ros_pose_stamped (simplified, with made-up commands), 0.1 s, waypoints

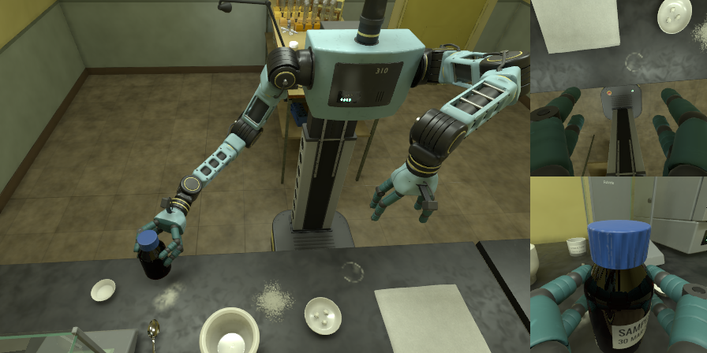R 493 -607 88, 93 -35 -9, -35 -94 0, 54, tips 20 -35 130, 19 35 131, -19 39 131, -19 -38 131. L 516 -16 263, 0 1 -100, -10 -99 -1, 90, tips 19 55 134, 19 -51 135, -19 -51 135, -19 51 135. Camera 943 -362 826, -70 6 -72, 7 100 2
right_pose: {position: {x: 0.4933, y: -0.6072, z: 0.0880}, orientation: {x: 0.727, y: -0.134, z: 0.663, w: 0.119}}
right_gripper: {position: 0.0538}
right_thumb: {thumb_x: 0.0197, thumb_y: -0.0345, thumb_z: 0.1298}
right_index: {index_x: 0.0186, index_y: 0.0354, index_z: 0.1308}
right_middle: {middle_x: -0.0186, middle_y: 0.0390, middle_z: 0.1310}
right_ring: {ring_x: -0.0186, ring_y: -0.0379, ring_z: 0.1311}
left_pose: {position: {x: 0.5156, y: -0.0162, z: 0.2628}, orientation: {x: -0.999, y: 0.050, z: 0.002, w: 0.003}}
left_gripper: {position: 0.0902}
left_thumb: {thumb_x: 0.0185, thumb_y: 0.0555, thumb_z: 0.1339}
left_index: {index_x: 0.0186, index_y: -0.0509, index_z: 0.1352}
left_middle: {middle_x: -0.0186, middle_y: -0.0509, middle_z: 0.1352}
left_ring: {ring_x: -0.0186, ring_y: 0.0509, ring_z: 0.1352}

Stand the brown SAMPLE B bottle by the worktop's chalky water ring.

right_pose: {position: {x: 0.4997, y: -0.5626, z: 0.0968}, orientation: {x: 0.729, y: -0.100, z: 0.671, w: 0.093}}
right_gripper: {position: 0.0388}
right_thumb: {thumb_x: 0.0185, thumb_y: -0.0038, thumb_z: 0.1199}
right_index: {index_x: 0.0186, index_y: -0.0113, index_z: 0.1101}
right_middle: {middle_x: -0.0186, middle_y: -0.0130, middle_z: 0.1090}
right_ring: {ring_x: -0.0186, ring_y: 0.0111, ring_z: 0.1101}
left_pose: {position: {x: 0.5154, y: -0.0153, z: 0.2624}, orientation: {x: -0.992, y: 0.124, z: -0.002, w: -0.001}}
left_gripper: {position: 0.0867}
left_thumb: {thumb_x: 0.0185, thumb_y: 0.0585, thumb_z: 0.1329}
left_index: {index_x: 0.0186, index_y: -0.0569, index_z: 0.1332}
left_middle: {middle_x: -0.0186, middle_y: -0.0569, middle_z: 0.1332}
left_ring: {ring_x: -0.0186, ring_y: 0.0569, ring_z: 0.1332}
